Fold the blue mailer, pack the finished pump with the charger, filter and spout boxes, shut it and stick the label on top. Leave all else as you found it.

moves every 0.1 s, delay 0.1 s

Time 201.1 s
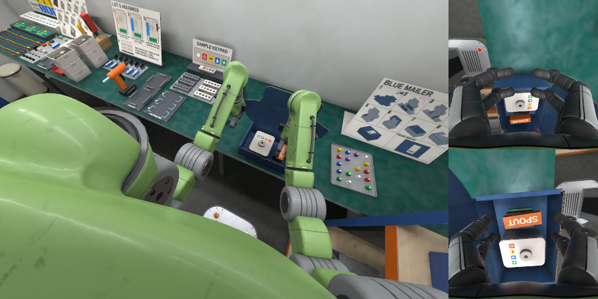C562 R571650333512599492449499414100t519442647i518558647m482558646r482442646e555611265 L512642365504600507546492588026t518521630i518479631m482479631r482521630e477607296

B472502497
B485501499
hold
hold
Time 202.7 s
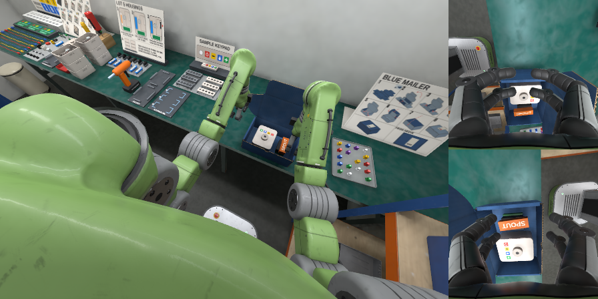C562 R580638334511599496450502413083t519451647i518549647m482548647r482451646e558604266 L519633372504600507546492588021t518519630i518481630m482481630r482519630e481601303

R532459500503498502500t500504500i500488489m500488487r500513488 L525469523i500499500
R532459502503499502500t500504497i500487485m500488486r500513486 L524469522m500499500
R531461507503499502500t500506493i500489489m500489490r500511490 L522470521501499500500r500501500
R529471519504498502500t500508489i500490494m500489495r500510495 L517475516
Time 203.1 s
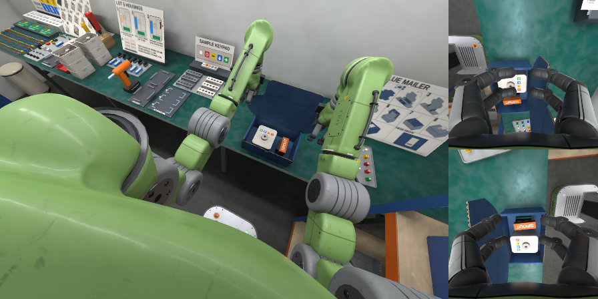C562 R594620336507600501452504412059t519457645i518533634m482533634r482468634e565590267 L529620382503600507546493588021t518518631i518481630m482481631r482519631e490587315

R526482530504498502500t500512486i500490498m500490498r500509498 L512482511
R520492531504499501500t500511490i500495499m500494499r500506499 L506491506e504484506
R512497525t500508495i500495500m500495500r500505500
R505499513502499500500t500506499i500496500m500496500r500504500
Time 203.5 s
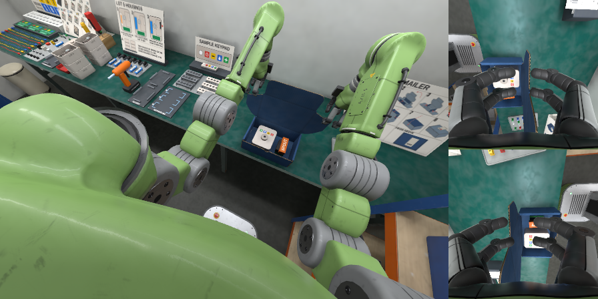C562 R604614348503600505454506412036t519471631i518523630m482523631r482477631e573583278 L534614387503600507546492589022t518518631i518481630m482481630r482519631e494578320

Rt500506500i500496500
Rt500506500r500502500e497489494
Rt500505500e497488494 L500499498
Rt500499500
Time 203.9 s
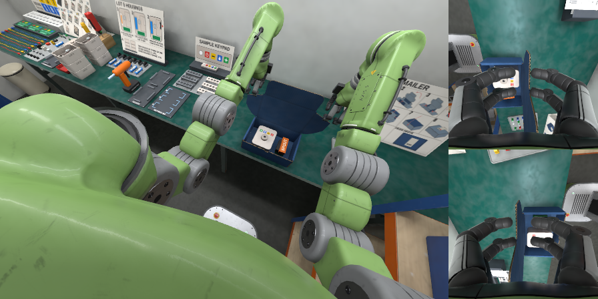C562 R605614350503600507454507411025t519478631i518519630m482519631r482480631e575583281 L534614387504600508546492588022t518518631i518481630m482481630r482519631e494578320

Rt500501498i500495498m500496498r500505498e497487495
R499500499t500502500i500500501m500499500r500501500
R498501499t500503499i500497499m500497499r500503499
Rt500502501i500502501m500502501r500498501
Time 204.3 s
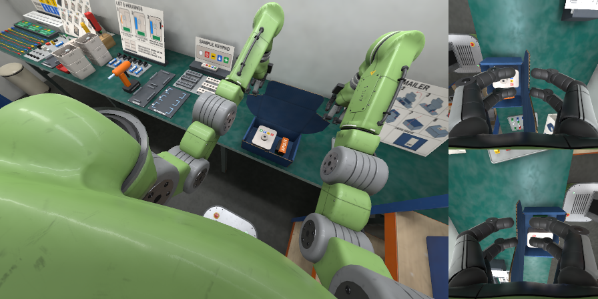C562 R605614350503600507454508411021t519480630i518517630m482517630r482483630e575583281 L534614387503600507546492589022t518518631i518481630m482481630r482519631e494578320

hold
hold
R503502503499500501500 L503502504498500501500
R506507507497500502500e507491511 L506507508496500502500e505496509
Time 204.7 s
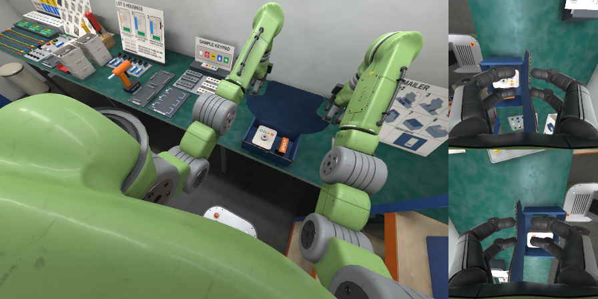C562 R605614351503600507454507411021t519481631i518519630m482519630r482481631e575583281 L534614387503600507546492589022t518518631i518481630m482481630r482519631e494578320

R505516507e504496507 L505516506
R502524503 L502524503
R500529499500500500500 L500529500500500500500
R499528499 L499528499
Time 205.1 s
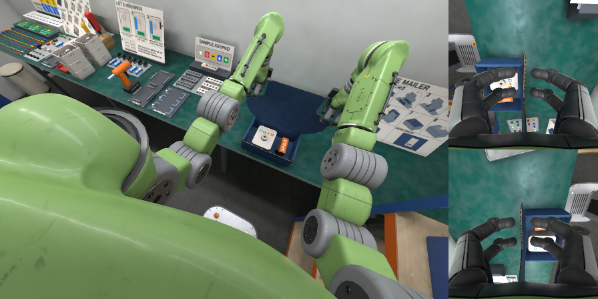C562 R606623353501600503454504411021t519481631i518519631m482519630r482481631e576584283 L536623390501600503546496589022t518518631i518481630m482481630r482519631e496580323

R499526499 L499526499
R500521500 L499522500500500500500
R500513499 L500512500
L500503499
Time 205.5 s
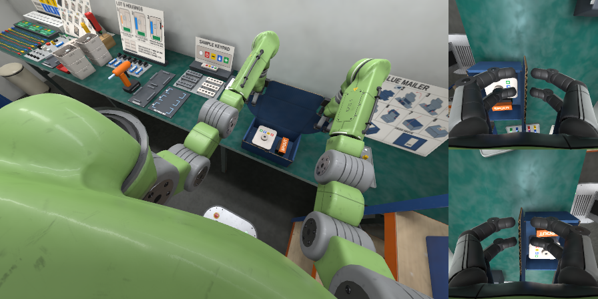C562 R607634354501600503454503411021t519481631i518519631m482519630r482481631e576592283 L536634390501600503546497589022t518518631i518481630m482481630r482519631e496587323

hold
hold
hold
hold
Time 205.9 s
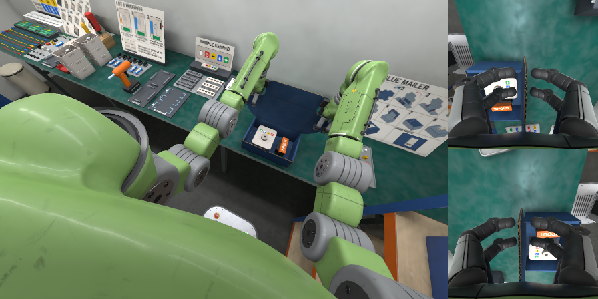C562 R607634353502600503454504411021t519481631i518519631m482519630r482481631e576593283 L536634390501600503546496589022t518518631i518481630m482481630r482519631e496588323

R500498499
hold
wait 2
Rt500505500i500495500m500495500r500505500 Lt500495500i500505500m500505500r500495500
hold
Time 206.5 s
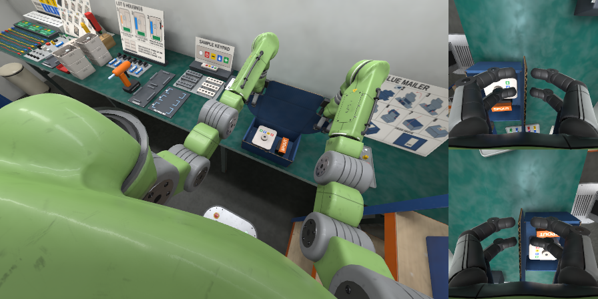C562 R607634353502600503454504411021t519481631i518519631m482519630r482481631e576592282 L536634390501600503546497589022t518518631i518481630m482481630r482519631e496588323

Rt500505500i500495500m500495500r500505500 Lt500495500r500495500
Rt500503500i500495500m500495500r500505500 Lt500497500i500505500m500505500r500495500
Rt500503500i500495500m500495500r500505500 Lt500497500i500505500m500505500r500495500
Rt500503500i500495500m500495500r500505500 Lt500497500i500505500r500495500
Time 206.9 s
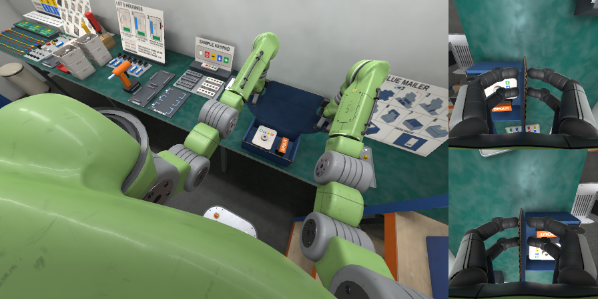C562 R607634353502600503454504411009t519487631i518512631m482513631r482487631e576592282 L536634390501600503546497589010t518513631i518487630m482487630r482513631e496588323

Rt500504500i500495500m500495500r500505500 Lt500496500i500505500m500505500r500495500
Rt500504500i500495500m500495500r500505500 Lt500496500i500505500m500505500r500495500
Rt500504500i500495500m500495500r500501500 Lt500496500i500505500m500502500r500495500
R499499498t500500499i500498499m500498499r500502498 Lt500500499i500501500r500499500
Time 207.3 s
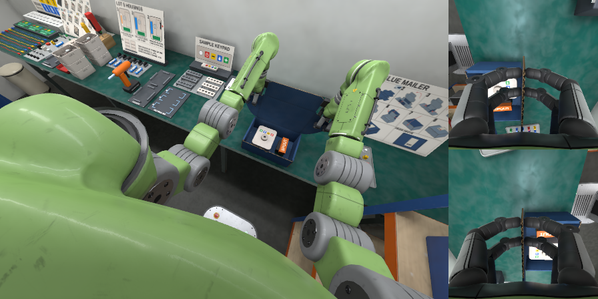C562 R607634353502600504454504411000t519491631i518508631m482508631r482491632e576592283 L536634390501600503546497589001t518508631i518492631m482491631r482508631e496588323

Rt500502497i500495496m500495496r500506496 Lt500498497i500504497m500504497r500496496
Rt500505495i500491493m500492493r500511493 Lt500496496i500508495m500509495r500492494
Rt500506496i500491494m500491494r500512493 Lt500494495i500510493m500511493r500490493
Rr500511494 Lt500494496i500509494m500510494
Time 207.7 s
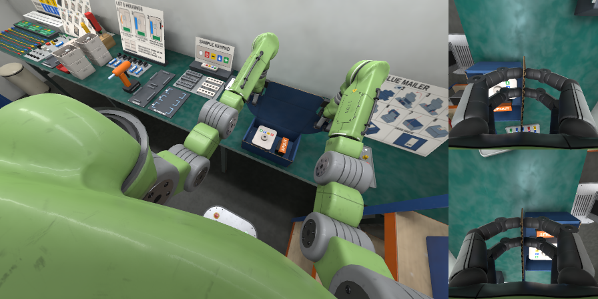C562 R607634353501600503454504411000t519492630i518506630m482506630r482492630e576592282 L536634390501600503546497589000t518508630i518493630m482492630r482507630e496588323

Lt500495497
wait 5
L499498498
hold
hold
hold
R497499495500511500500 L498499495500490499500
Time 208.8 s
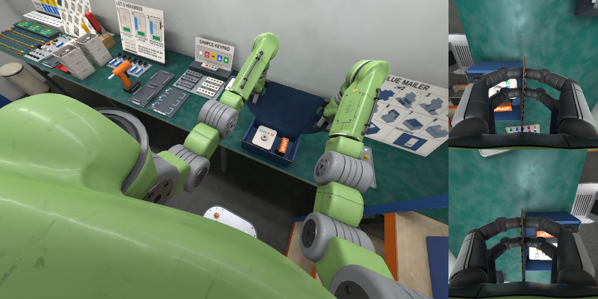C562 R607634353501600503454504411000t519492630i518506630m482506630r482492630e576592282 L536634390501600503546497589000t518508630i518493630m482492630r482507630e496588323

R494499492501522500500 L496499491500479499500
R493499491501525500500 L496499489500475499500
R492499491501526501500 L498498488500474499500
R492499492501526501500 L499499488500474499500
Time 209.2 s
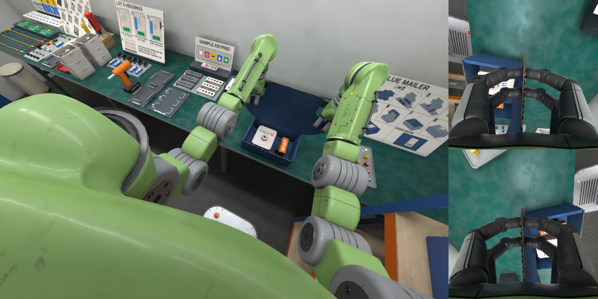C562 R605634351502600504433504426000t519492630i518506630m482507630r482493630e574595280 L535634387502600504522496597000t518508630i518493630m482492630r482507630e494588320

R491500493500526501500 L500500489500474499500
R491500494500526501500 L501500488500474499500
R490500494501526501500 L502500488500475498500
R489500494503525501500 L502500487501475497500
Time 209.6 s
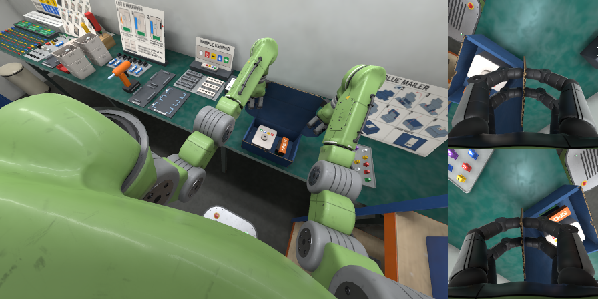C562 R602634348502600504410504457000t519491630i518506630m482507630r482493630e573599278 L534634383502600505483496598000t518508630i518493630m482492630r482507630e493588316

R488500494504525500500 L502500486502475497500
R488501494504526500500 L503501486502475496500
R488502494505526500500 L504501486503475495500
R487502495506525501500 L504502487503475495500
